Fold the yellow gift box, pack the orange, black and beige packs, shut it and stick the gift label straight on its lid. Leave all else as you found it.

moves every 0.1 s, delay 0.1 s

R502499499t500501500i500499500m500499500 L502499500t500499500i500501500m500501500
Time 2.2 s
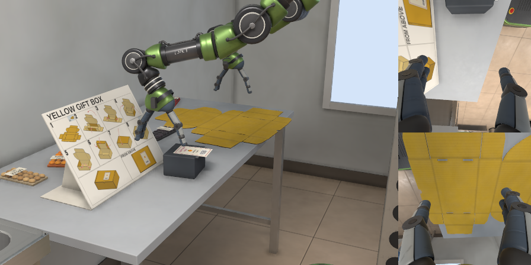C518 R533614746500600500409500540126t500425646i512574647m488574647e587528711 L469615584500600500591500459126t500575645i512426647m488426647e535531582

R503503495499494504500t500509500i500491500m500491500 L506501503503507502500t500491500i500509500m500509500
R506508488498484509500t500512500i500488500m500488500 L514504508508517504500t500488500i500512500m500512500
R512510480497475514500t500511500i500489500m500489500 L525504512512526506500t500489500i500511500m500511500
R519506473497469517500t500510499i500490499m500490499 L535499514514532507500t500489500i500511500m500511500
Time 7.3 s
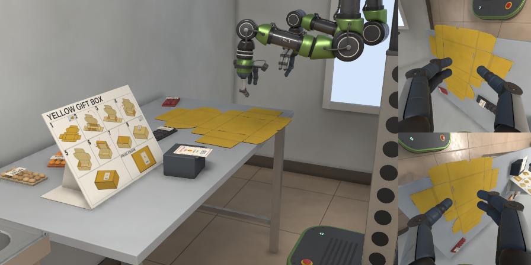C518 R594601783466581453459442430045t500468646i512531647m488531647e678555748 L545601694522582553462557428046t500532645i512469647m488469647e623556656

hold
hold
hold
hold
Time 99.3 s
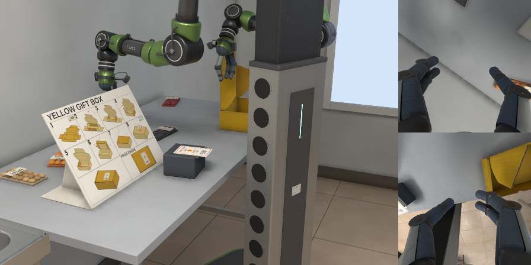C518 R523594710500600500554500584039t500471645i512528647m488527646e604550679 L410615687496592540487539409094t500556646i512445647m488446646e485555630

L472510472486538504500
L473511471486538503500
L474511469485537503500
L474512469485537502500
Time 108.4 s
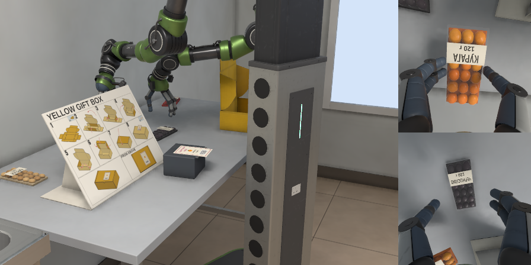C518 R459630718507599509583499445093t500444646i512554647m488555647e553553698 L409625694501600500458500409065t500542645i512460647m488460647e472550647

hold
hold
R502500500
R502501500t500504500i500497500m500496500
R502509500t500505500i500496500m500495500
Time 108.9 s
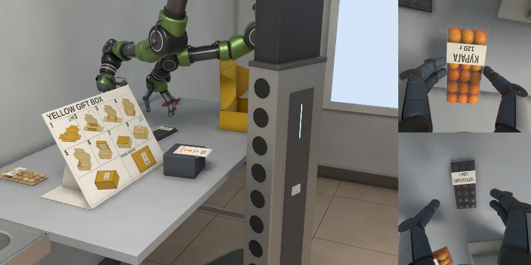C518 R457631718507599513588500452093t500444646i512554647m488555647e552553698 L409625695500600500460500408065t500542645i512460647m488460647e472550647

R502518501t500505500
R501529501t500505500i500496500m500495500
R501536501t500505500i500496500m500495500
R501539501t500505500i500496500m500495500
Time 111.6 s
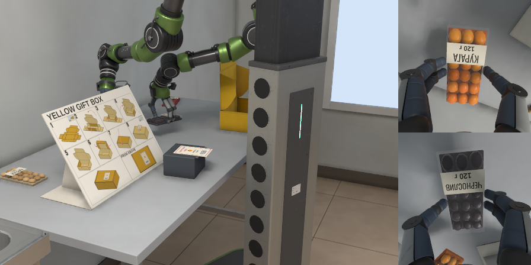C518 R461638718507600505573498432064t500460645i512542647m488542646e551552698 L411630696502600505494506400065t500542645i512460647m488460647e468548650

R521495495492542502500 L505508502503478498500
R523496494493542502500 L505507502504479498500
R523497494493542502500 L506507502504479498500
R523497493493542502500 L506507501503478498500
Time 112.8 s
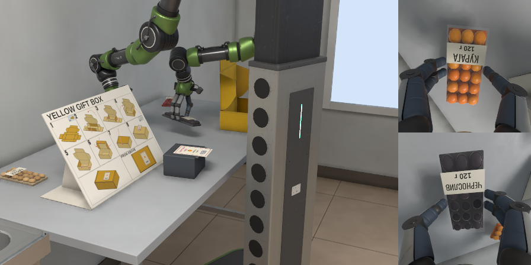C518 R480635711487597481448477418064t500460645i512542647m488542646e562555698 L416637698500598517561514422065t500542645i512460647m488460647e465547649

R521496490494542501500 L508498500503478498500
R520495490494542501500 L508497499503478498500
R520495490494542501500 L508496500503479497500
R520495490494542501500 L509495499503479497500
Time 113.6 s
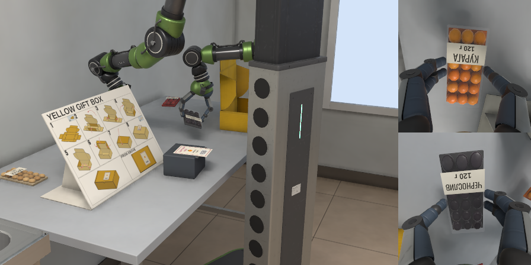C518 R492632705469595490405468495064t500460645i512542647m488542646e576556697 L420635698496597522591513460065t500542645i512460647m488460647e470551642

R517492490494542500500 L510490497503478497500
R516492490494543500500 L510489497503478497500
R516491490493543499500 L510488497503479497500
R516490490493542499500 L510487497502479497500
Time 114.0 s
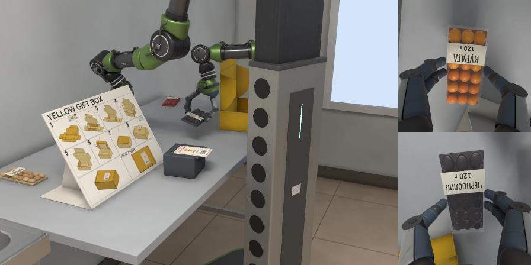C518 R497630702466594499413469540064t500460645i512542647m488542646e584555695 L423632698493597523598511484065t500542645i512460647m488460647e475553637

R515489491493542499500 L510487496502479497500
R515489491493542499500 L510486496503478498500
R514489492493542499500 L510486496503478498500
R514489492493542499500 L510485496503478498500
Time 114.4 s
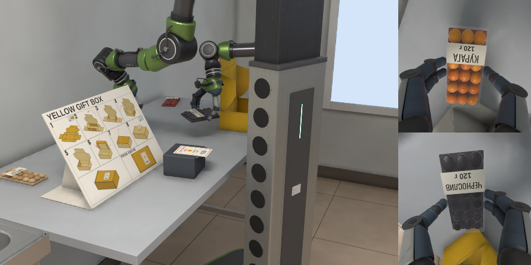C518 R502627699469595508441474576064t500460645i512542647m488542646e592554694 L425629697491597524599508507065t500542645i512460647m488460647e481554632

R514488493493542499500 L510486496503478498500
R514487493492542499500 L511486496503478498500
R513487494492542499500 L511485496503478499500
R513487494491542499500 L511485497503478499500
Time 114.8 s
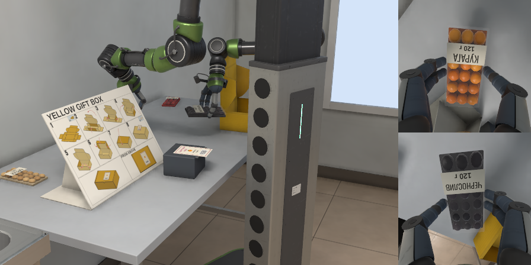C518 R506623697475596514481481596064t500460645i512542647m488542646e600552693 L428624696487596524595505532065t500542645i512460647m488460647e488555627

R513487495491542499500 L511485496503478499500
R513486496491542499500 L510485496503478499500
R512486496491542499500 L510485495503479499500
R513486496490541500500 L510484496503479500500
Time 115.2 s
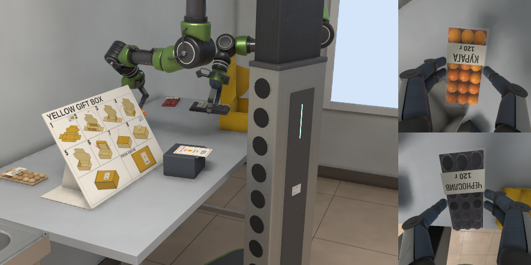C518 R510619696483598514527491596064t500460645i512542647m488542646e608550692 L431620695482596523584503554065t500542645i512460647m488460647e496556622

R512487496490539500500 L510485496503480500500
R508490497493529500500 L508489497502485500500
R505494498
hold
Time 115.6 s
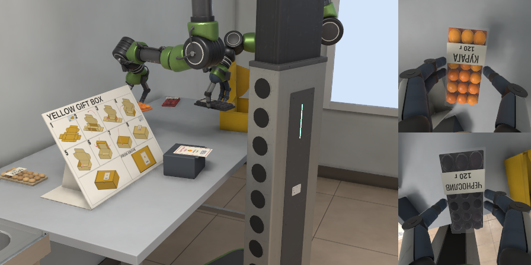C518 R513616695489599510564499577064t500460645i512542647m488542646e615547692 L434616693478595521571501571065t500542645i512460647m488460647e502555617

hold
hold
hold
hold
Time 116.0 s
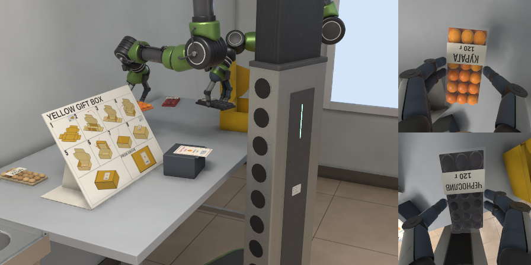C518 R514615695490599509568500573064t500460645i512542647m488542646e616547692 L434615693477595521569500573065t500542645i512460647m488460647e503555616

hold
B500499501
B497494503
B494486507
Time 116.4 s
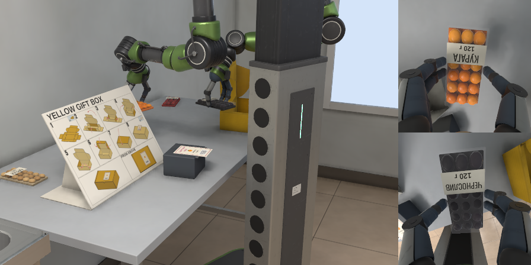C518 R514615695490599510568500573064t500460645i512542647m488542646e616547692 L434615693477595521569500573065t500542645i512460647m488460647e503555616

L502498500 B490477512
B487469516
B483462519
B481456522
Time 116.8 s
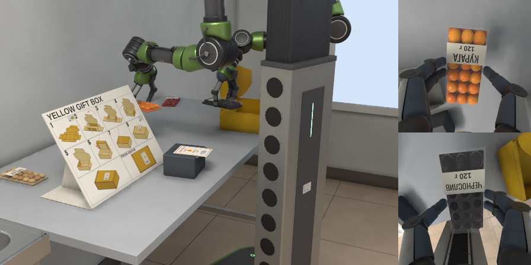C518 R523615697490599509565500576064t500460645i512542647m488542646e624546697 L443615692477595520566500575065t500542645i512460647m488460647e513555618

B479450525
B478445528
B476441530
B474438531
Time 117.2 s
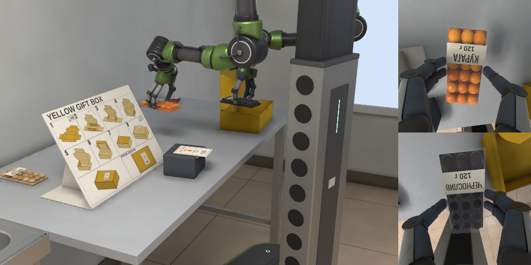C518 R539615702489599509560500580064t500460645i512542647m488542646e641547711 L460615692475595519561500579065t500542645i512460647m488460647e536555623

B473435532
B473434534
B473433534
B473434533
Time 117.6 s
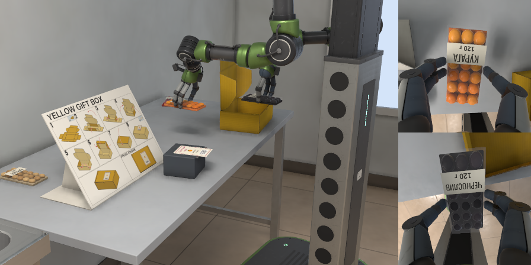C518 R561615711488599507552500585064t500460645i512542647m488542646e662547730 L483615694474595516553500585065t500542645i512460647m488460647e566555632

B474436532
B475438532
B476441530
B477446527
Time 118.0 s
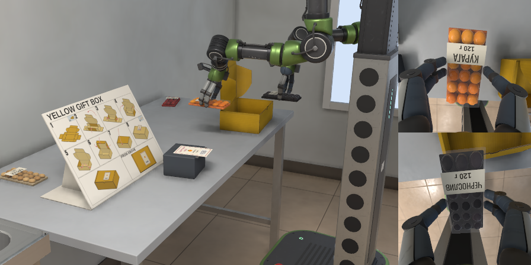C518 R585615725487599506543500590064t500460645i512542647m488542646e681547751 L509615699472595513543500590065t500542645i512460647m488460647e595555645

B480452524
B482457522
R498499498500500500500 B485464519
B487471515
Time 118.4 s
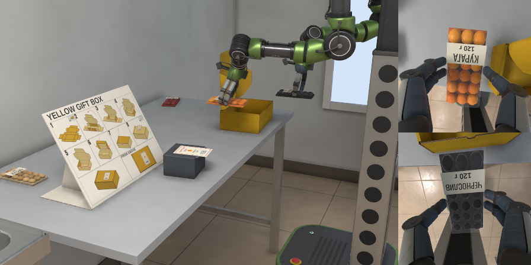C518 R600615735487599505536500593064t500460645i512542647m488542646e694547768 L526615704471595511537501593065t500542645i512460647m488460647e616555656

B491479511
B494486507
R499500498
hold
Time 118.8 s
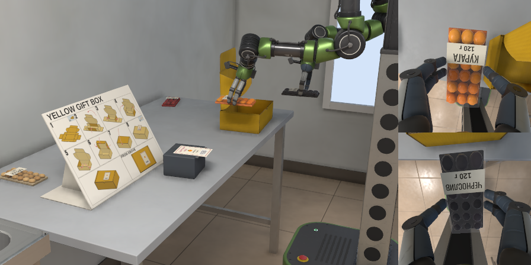C518 R605615739486599504534500594064t500460645i512542647m488542646e700547777 L533615706471595510534501594065t500542645i512460647m488460647e626555662

hold
hold
hold
hold
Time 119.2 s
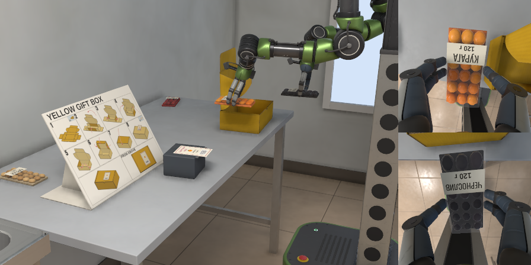C518 R605615738487599505534500594064t500460645i512542647m488542646e700547777 L532615705471595510534500594065t500542645i512460647m488460647e626555662

L513504505
L524510510499500499500
L538517516
L547520522499500499500
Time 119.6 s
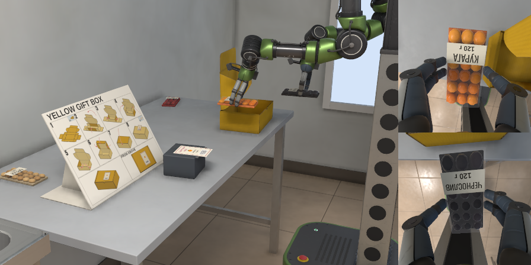C518 R605615739487599504534500594064t500460645i512542647m488542646e700547777 L536617708471595510534501594065t500542645i512460647m488460647e628555661

L552521530499500499500
L551519538499501499500
L544513551501502500500
L535508562
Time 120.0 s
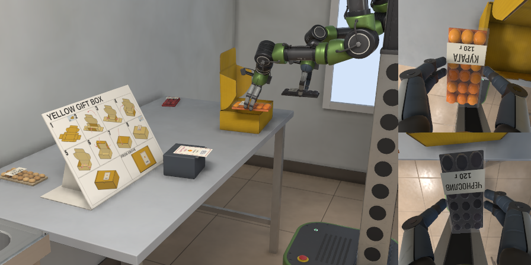C518 R605615739487599505534500594064t500460645i512542647m488542646e700547777 L552623717472596508534502594065t500542645i512460647m488460647e634553655

L521504571502502501500
L508502575
L497500573502501500500
L490499568502500500500
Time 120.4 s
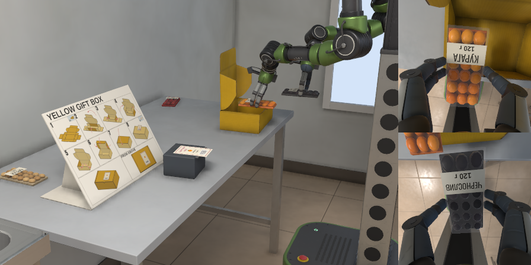C518 R605615739487599505534500594064t500460645i512542647m488542646e700547777 L558625739471595509536501593065t500542645i512460647m488460647e626554654

L489498557
L490498545
L494498528501500501500
L497498514
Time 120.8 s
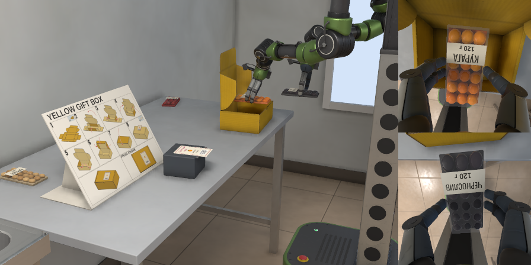C518 R605615739487599504534500594064t500460645i512542647m488542646e700547777 L555625757471595510536501593065t500542645i512460647m488460647e615556665

L500498505
hold
hold
Lt500487499i500512498m500513498
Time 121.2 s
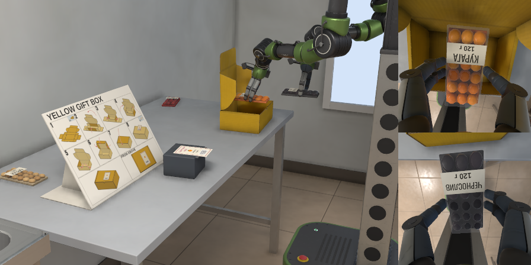C518 R605615739487599505534500594064t500460645i512542647m488542646e700547777 L554625759471595511536500593065t500542645i512460647m488460647e613556668

L500500500
L495507501
L490516502
L488526502
L490533502
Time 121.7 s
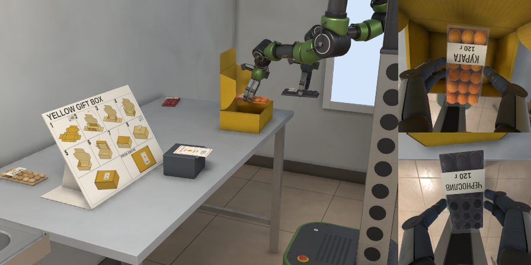C518 R605615739487599504534500594064t500460645i512542647m488542646e700547777 L553627760471595511536500593065t500543645i512460646m488461646e612556669

L494537501
L497538501
L499538500
L499537500
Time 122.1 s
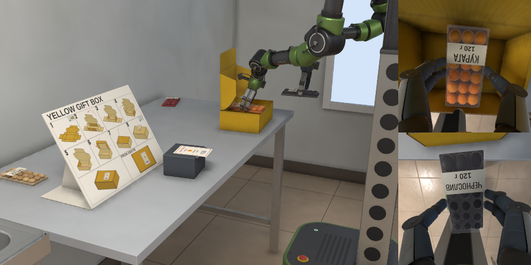C518 R605615739487599504534500594064t500460645i512542647m488542646e700547777 L550638761471595511536500593065t500543645i512460646m488461646e609555674

L499533499
L499527499
L500517499
hold
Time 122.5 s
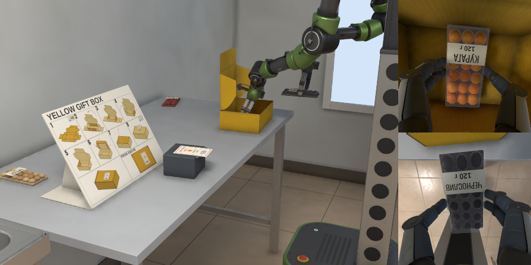C518 R605615739487599505534500594064t500460645i512542647m488542646e700547777 L549650761471595511536500593065t500543645i512460646m488461646e605554678

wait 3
Lt500489499i500508499m500509499
Lt500496500i500503500m500503500
L501499499t500501500i500499500m500499500
L501496499t500502500i500498500m500498500
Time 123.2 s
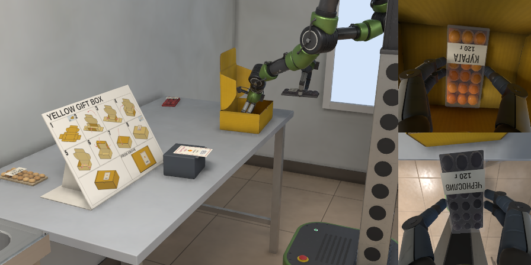C518 R605615739487599504534500594064t500460645i512542647m488542646e700547777 L549652761471595511536500593066t500543646i512460646m488461646e604554680

L502485499t500503500i500497500m500496500
L503470498t500504500i500496500m500496500
L505453498t500511500i500488500m500487500
L507441496i500488500m500488500
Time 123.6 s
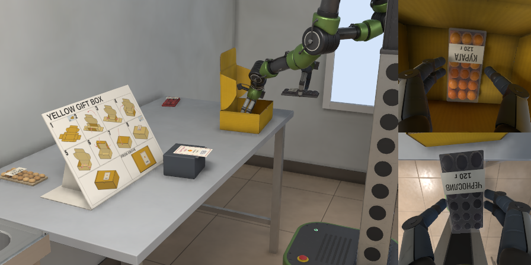C518 R605615739487599504534500594064t500460645i512542647m488542646e700547777 L550647761471595511536500593074t500548646i512456647m488456646e606554678

L508438491500498499500
R499499500 L507441484500497498500
R491501503 L505444471501494496500
R481503507 L501445459502491494500
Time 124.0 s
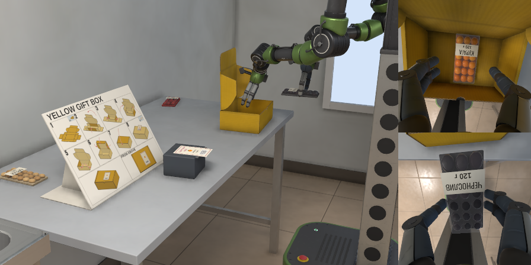C518 R605615739487599504534500594064t500460645i512542647m488542646e700547777 L552628758472595511534499594093t500556646i512446647m488446646e612556669

R469506512501501500500 L493444448502490493500
R460508515 L484443443501490492500
R454509518 L473444441501491493500
R451509519500501500500 L463446442500492494500
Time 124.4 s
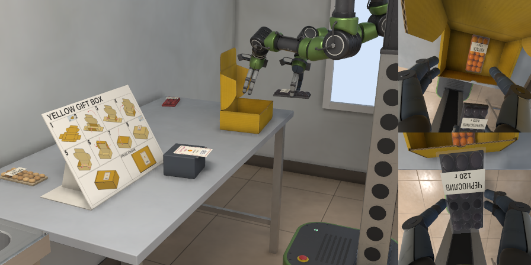C518 R595617743487599505534500594064t500460645i512542647m488542646e694550772 L550610743478597511524495597093t500556646i512446647m488446646e620556661

R450510520 L455450444499493496500
R449510521 L450453444498494497500
R449510521 L447457444498495497500
R450509521 L444461443497495497500
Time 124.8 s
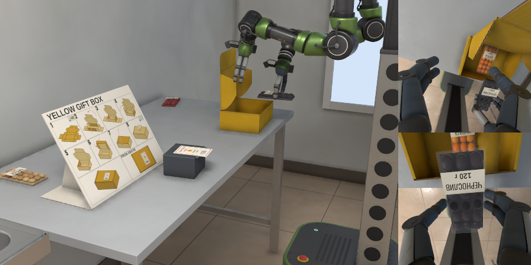C518 R579621749487599505535500594064t500460645i512542647m488542646e680554767 L536594725482598509516494598094t500556646i512446647m488446646e620556663

R451509520 L443464442496494498500
R453509520 L443466442496494498500
R458508518500501501500 L446469445496494498500
R465506515 L451472450496495498500
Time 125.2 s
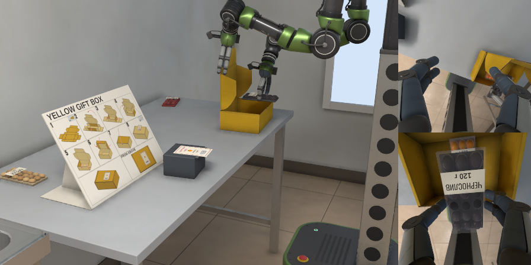C518 R563624755487599505535500594064t500460645i512542647m488542646e664556765 L518583707485599505510496599094t500556646i512446647m488446646e607555667

R477504510 L459476458497496499500
L469481466497497500500
L481487478498498500500
hold
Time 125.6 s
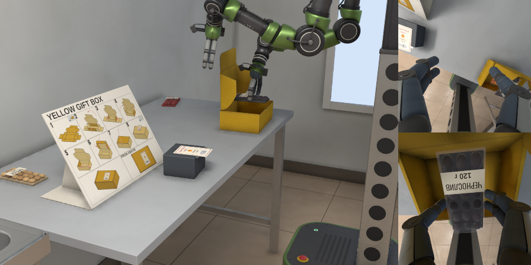C518 R555626758487599505536500593064t500460645i512542647m488542646e654556766 L505576694486599502506499600094t500556646i512446647m488446646e593553667

hold
hold
hold
R501499500
hold
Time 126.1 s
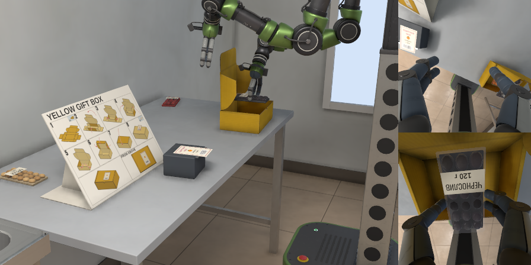C518 R556626758487599505536500593064t500460645i512542647m488542646e654556766 L504575692486599501505500600094t500556646i512446647m488446646e590552667

hold
R502498500
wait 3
R497508503
R492518504
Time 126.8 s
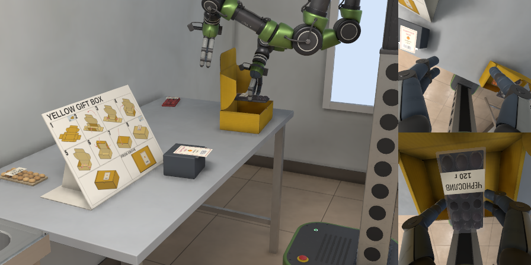C518 R556626758487599505536500593064t500460645i512542647m488542646e654556766 L504575692486599501505500600094t500556646i512446647m488446646e590552667

R491529505
R493535503
R496539502
R497539501
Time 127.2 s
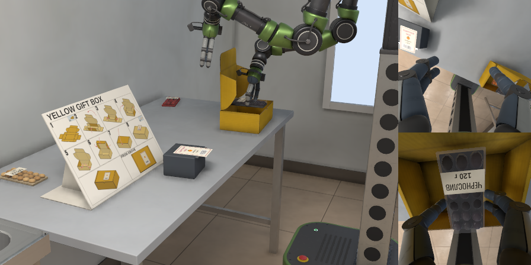C518 R553633760487599505536500593064t500460645i512542647m488542646e650555766 L504575692486599501505500600094t500556646i512446647m488446646e590552667

R499535501
R500528501
R501518501
hold
